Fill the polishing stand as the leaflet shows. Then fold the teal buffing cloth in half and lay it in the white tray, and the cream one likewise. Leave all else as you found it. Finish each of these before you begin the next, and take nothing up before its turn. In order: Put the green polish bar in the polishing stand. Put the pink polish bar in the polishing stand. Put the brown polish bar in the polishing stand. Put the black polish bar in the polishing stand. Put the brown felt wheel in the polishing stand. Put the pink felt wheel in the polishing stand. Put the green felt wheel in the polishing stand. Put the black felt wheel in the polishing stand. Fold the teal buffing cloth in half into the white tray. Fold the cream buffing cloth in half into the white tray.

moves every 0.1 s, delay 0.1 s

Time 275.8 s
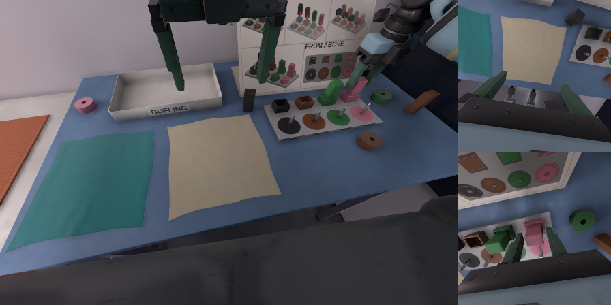C557 R593571364500600500598500521047e618534292 L494534310501600500599499514110e423494283

R534477492500497500505
R546484489500496499500
R553491488500495499505e516494484
R555497487500495500500e516495483
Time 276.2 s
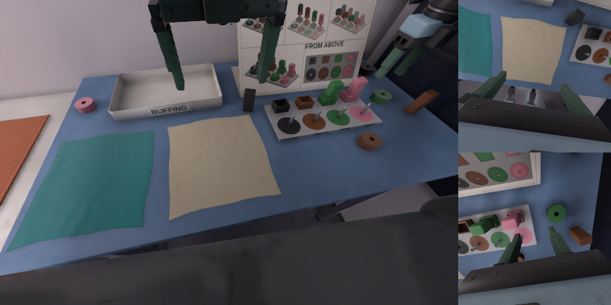C557 R607563361500600500597500525055e621530288 L494534310501600500599499514110e423494283

R553502487500495500500
R551508488500495499500
R545509490500496499500
R533507493500497499500
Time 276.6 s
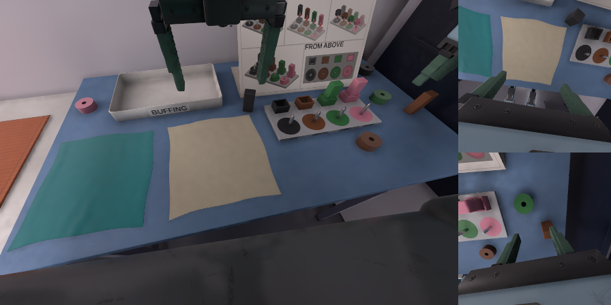C557 R633564355500600500594500534060e627530281 L494534310501600500599499514110e423495283

R520504495500498499503
R509502498
hold
R500500500
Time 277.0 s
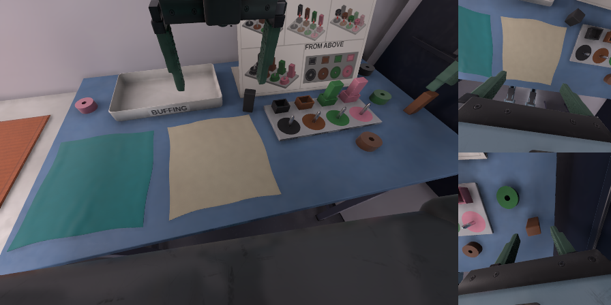C557 R640566353500600500593500536063e629531279 L494534310501600500599499514110e423495283

hold
R500500500
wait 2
R498510499500500501500
R497521498500500501497
R499526498
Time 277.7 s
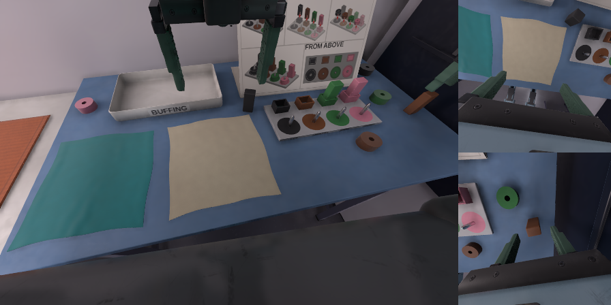C557 R640567353500600500593500536063e629532279 L494534310501600500599499514110e423495283

R500524499500500500486
R500520500
R500515500500500500460
R500509500500500500460
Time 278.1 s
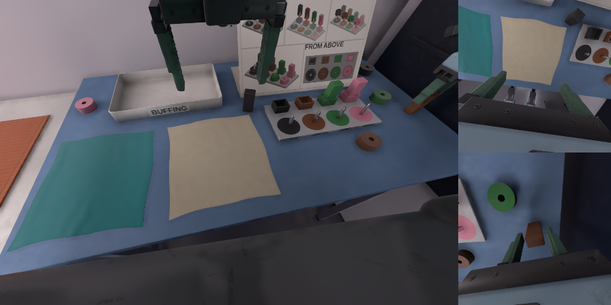C557 R640578353500600500593500536046e631535277 L494534310501600500599499514110e423495283

R500503500500500500468
hold
R500500500
R498488500
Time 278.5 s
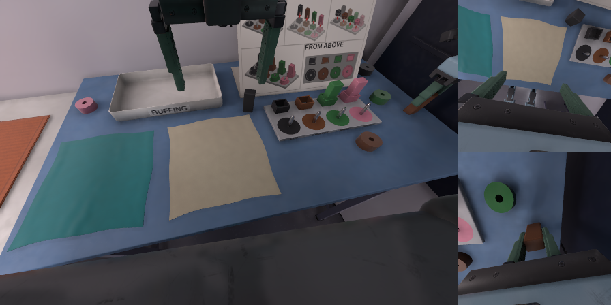C557 R640579353500600500593500536032e631536276 L494534310501600500599499514110e423495283

R494473500501501500500e500488501
R484458501503501500500
R473451502504501499500
R460458504506502498500
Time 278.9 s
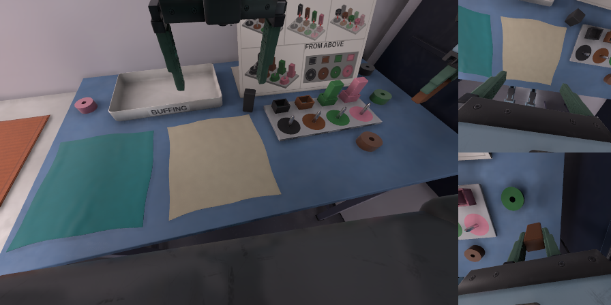C557 R635566353500600503594499535032e631532276 L494534310500600500599499514110e423495283

R451471505508503498500
R445485505510503498500
R441494505510503499500e499500503
R439499504508502499500e494499509
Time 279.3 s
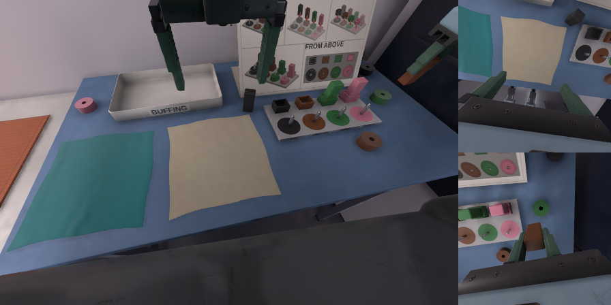C557 R613555355505599516595490530032e630530277 L494534310501600500599499514110e423495283

R438501504504502500500e489498517
R438501503498503502500e479497526
R438500501492503503500e471495533
R439500500490503503500e467495533
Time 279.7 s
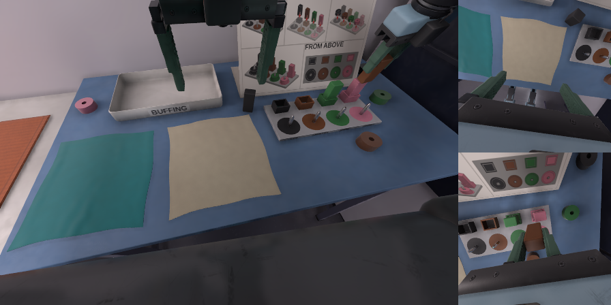C557 R586555356505598518596490525032e625529284 L494534310500600500599500514110e423495283

R440503500490503504500e465492530 Le500500500
R445512500490503504500e468493525
R452522500491502503500e473499520
R471526500495501502500e484507512
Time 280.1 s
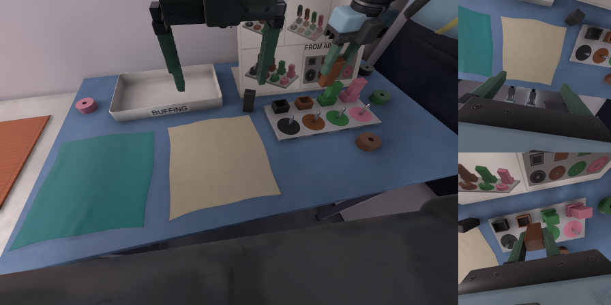C557 R560559356501600503598499522032e610527297 L494535310501600500599499514110e423495283

R489524500
R498514500
R500507500
hold
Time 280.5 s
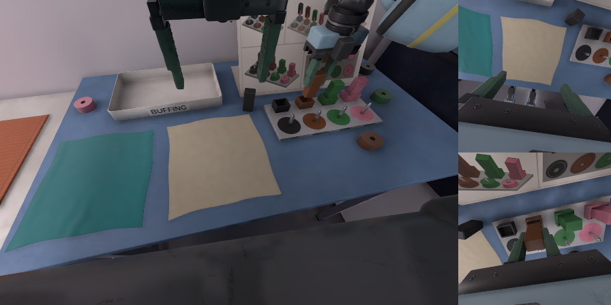C557 R555566356500600500598501521032e606529300 L494534310500600500599499514110e423494283

R500501500
R500500500
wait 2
R500504500
R500508500500501499500
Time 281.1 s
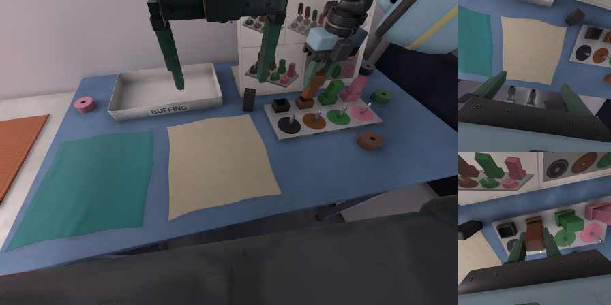C557 R555567356500600500598500522032e606529300 L494534310501600500599499514110e423494283

R501510500
R500511500
R500514500
R500516500
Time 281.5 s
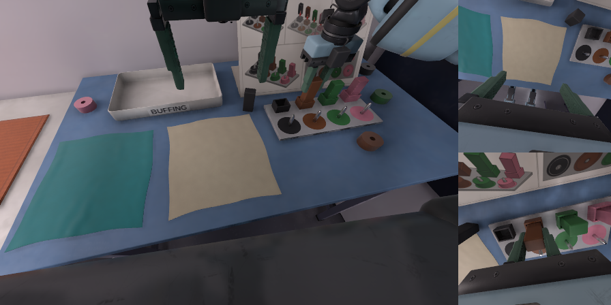C557 R555571356501600500598499521032e607531300 L494534310501600500599499514110e423494283

R500511500
hold
hold
hold
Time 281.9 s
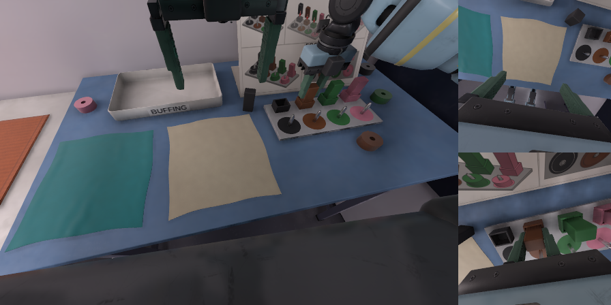C557 R555575356500600500598499521032e607533300 L494534310501600500599499514110e423494283

R500502500500500500514
hold
hold
hold
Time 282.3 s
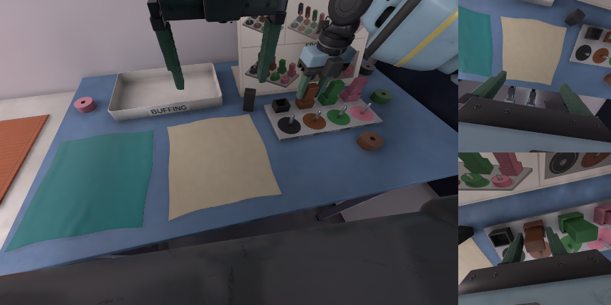C557 R555576356501600500598499521046e607533300 L494534310501600500599499514110e423494283

R500491500 L493502498500504500491
R500477501 L481506495500512500500
R489470500500502500505 L466510492500520500480
R471471499500507500500e479484511 L454513489500527500500e454515494
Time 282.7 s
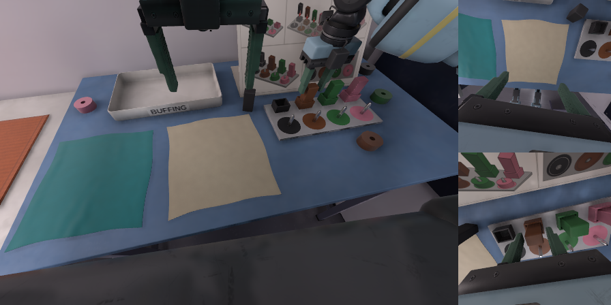C557 R555571356500600500598500521046e606531300 L490535309500600500600500506101e419496283

R454478499499511500507e468485516 L447515488499532500481e448518489
R444486499499514500500e460489518 L445516487499533500500e449521485
R440497499500515500503e457495517 L444517487499533500485e450524481
R440504499500515500500e455498515 L445516487500533500500
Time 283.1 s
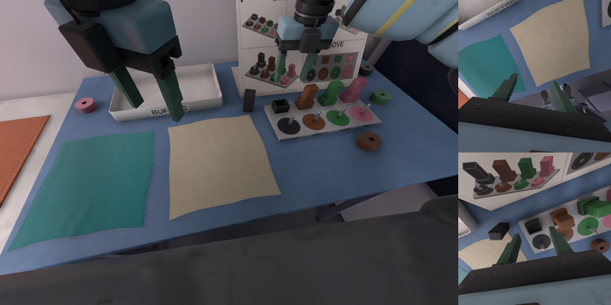C557 R534562356500600499600500503061e594526306 L466543303501600500590499456061e397505279

R448509499500514501500e461500511 L446516487500534500491
R461509499500510501500e471502507 L446516487500534501500
R476506500500506501500 L446515487500533501492
R489503500500503500500 L447516487499533501500
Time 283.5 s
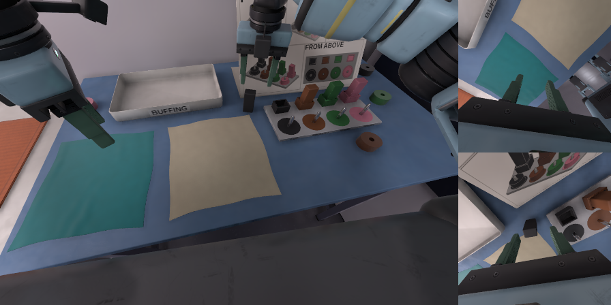C557 R514565355500600499599500485061e577525311 L441550297501600500557500418040e377515266

R497499500 L454513489500529500495
L465510491500522500500
L479506494500514501500e489504481
L491503498
